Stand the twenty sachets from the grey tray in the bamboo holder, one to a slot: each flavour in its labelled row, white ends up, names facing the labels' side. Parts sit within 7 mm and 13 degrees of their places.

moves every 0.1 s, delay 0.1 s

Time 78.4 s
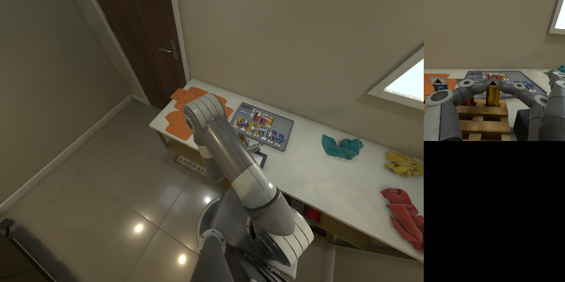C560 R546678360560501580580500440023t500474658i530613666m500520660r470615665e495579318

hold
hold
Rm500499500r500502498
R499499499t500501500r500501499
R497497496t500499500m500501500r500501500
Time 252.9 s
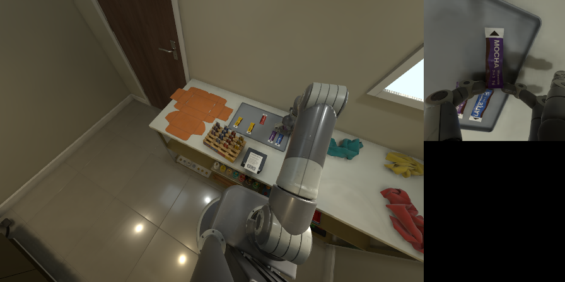C560 R629708386508600500597493475030t500472657i530622659m500526660r470618663e580573326

R505473520499507504500i500503497r500505496
R510478538499507504500r500505495
R511489543499503503500
R510500542500497502500i500505496r500504496
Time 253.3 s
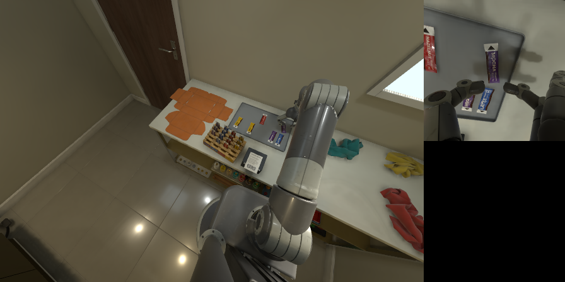C560 R632699397503600499595497468035t500470657i530621660m500528660r470621660e582576327

R509507537501493500500
R506514525501494500500i500503497
R502519511501497500500
R501515503
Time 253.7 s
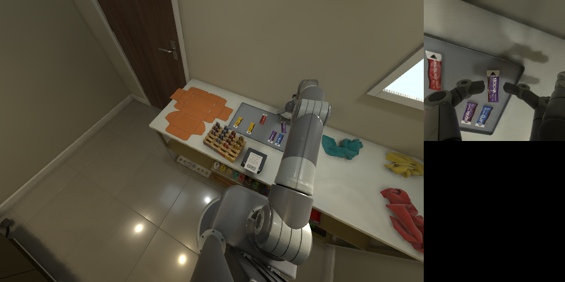C560 R635704410502600499597498475035t500469657i530625657m500528660r470621660e587599332

hold
R500501500
hold
Rr500505496
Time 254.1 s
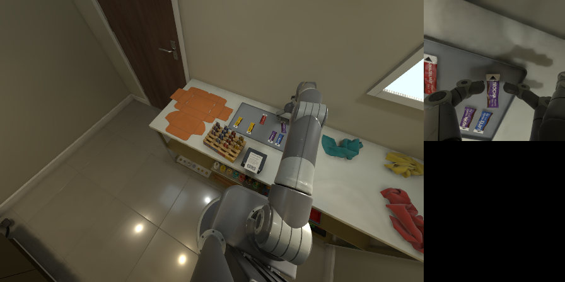C560 R636706411502600500597498475035t500469657i530625656m500528660r470621660e587600333

hold
Rr500503497
hold
hold
R500507500499498500500
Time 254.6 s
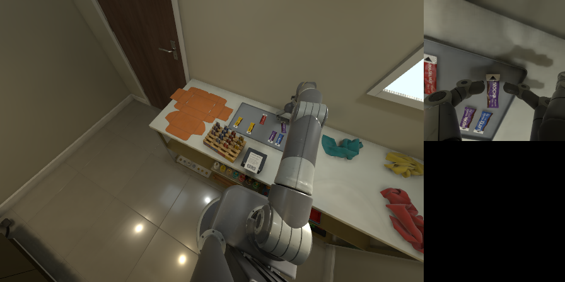C560 R636706411502600500597498475035t500469657i530625656m500528660r470625657e587600332

R500513499499497500500
R500516499500497500500i500499501
R499513500
R499507500
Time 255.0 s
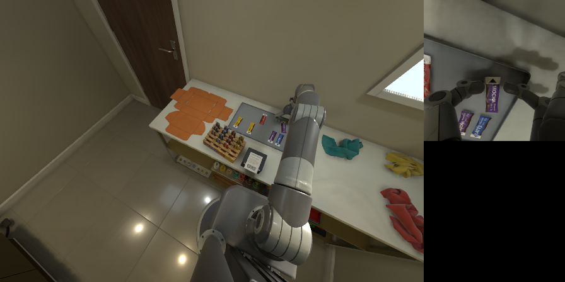C560 R635711410502600499598498479035t500469657i530625657m500528660r470625657e587604333

hold
R500500500t500500501
hold
Rt500504500m500496500
Rt500505500m500495500
hold
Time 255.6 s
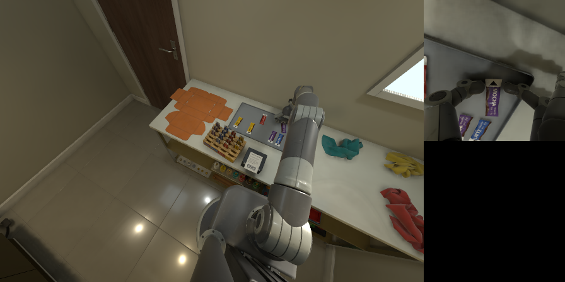C560 R635712411502600499598498479033t500470658i530624657m500527660r470625657e587604333

Rt500504500m500495500
Rm500495500
Rt500503500m500499500
Rt500499499i500498501m500499499r500498502
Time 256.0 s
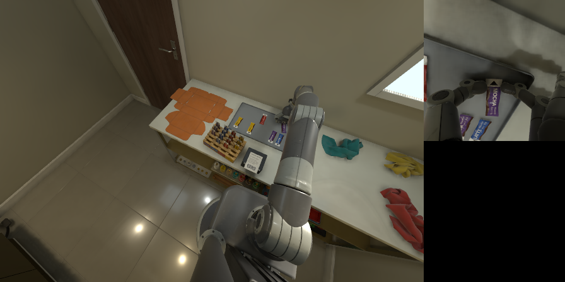C560 R635712411502600499598498479023t500474658i530624657m500521660r470625657e587604333

Ri500495504m500499499r500494505
Rt500500499i500493506m500497499r500493506
Rt500501500i500495504r500493505
Ri500494505r500494504
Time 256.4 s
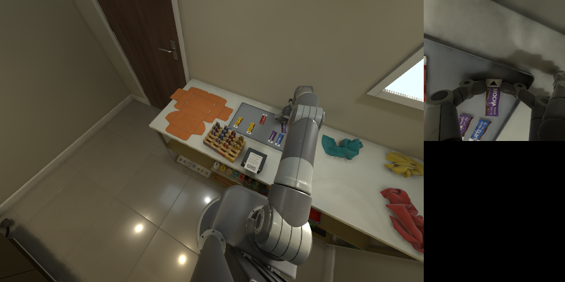C560 R635712411502600499598498479023t500474657i530618662m500521659r470618663e587604333

Rr500496503
Ri500497502r500498502
R500500500i500498501
R500494500
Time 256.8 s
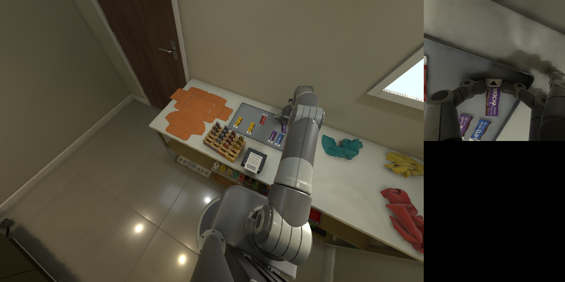C560 R635712411502600499598498479023t500474657i530614666m500521660r470614665e587604333

R500487500
R500476500
R500468500
R498454499
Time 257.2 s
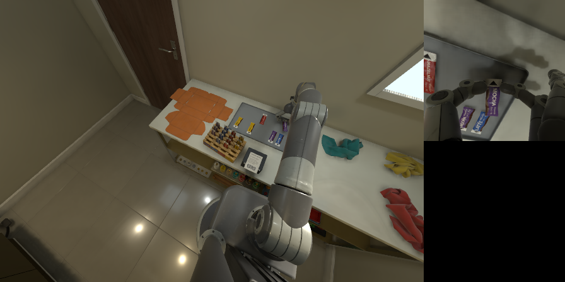C560 R635703411502600500598498479023t500474658i530613666m500520659r470614666e586597332

R494444498500499500500
R489438496500497499500
R483438493500492498500
R476444491500480495500e470446484
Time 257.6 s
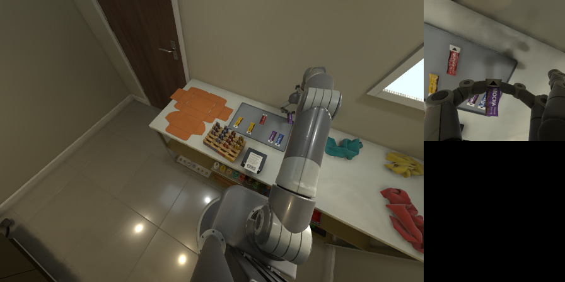C560 R631677409504600501599496485023t500474658i530613666m500520659r470614666e580576328

R471450489501468491500e464444479
R466459488500459488500e464445472
R463466486498452485500
R461473486496450483500
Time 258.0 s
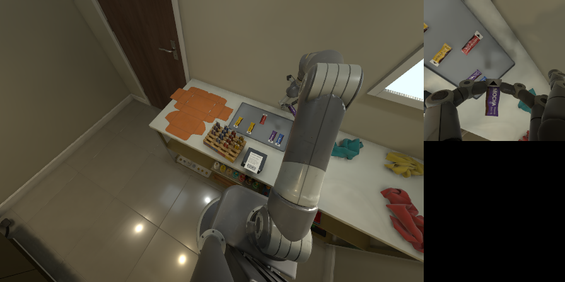C560 R619659405517598507592482535023t500474658i530613666m500520659r470614666e568557319

R459478485494451482500
R458482485492453481500
R458485485490454479500
R458488485488455478500
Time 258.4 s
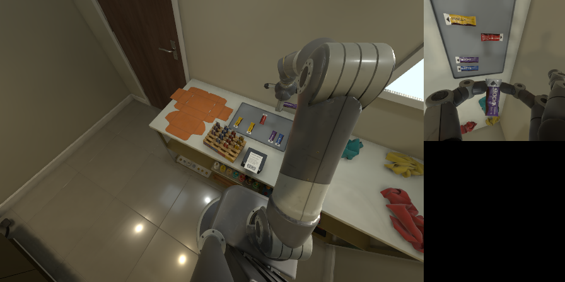C560 R601649399535592519534469589023t500474658i530613666m500520659r470614666e554539305

R458491485486457478500
R458493484484458476500
R458494484483459475500
R457495485481460474500
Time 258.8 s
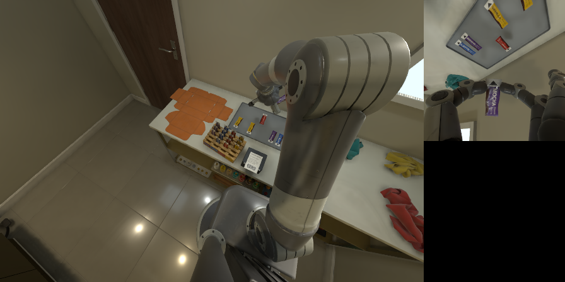C560 R580645391552580530453497588023t500474658i530613666m500520659r470614666e539530291

R458496485480461472500
R458498485479463471500
R458499484478464471500
R458500485477466469500
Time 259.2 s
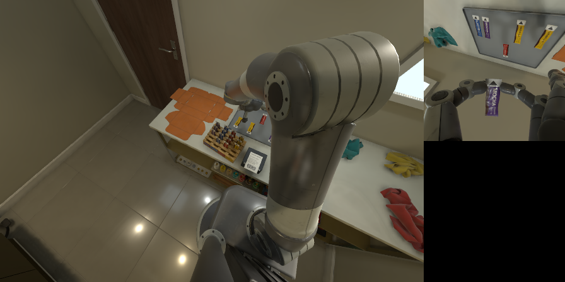C560 R563643386562568539423541549023t500474658i530613666m500520659r470614666e532529287

R458500485477467468500
R457501485476469467500
R458503484476471466500
R458504484475473464500
